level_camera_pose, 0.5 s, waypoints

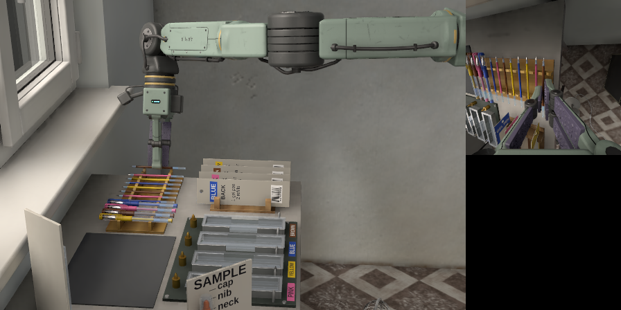R -155 595 1370, -4 94 -34, 8 34 94, 3. Base. Camera 633, 0 39 92, 100 0 0
R461649593496594466508534594003 B500500500

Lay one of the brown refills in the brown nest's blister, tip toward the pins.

R474637575498597477509523597000
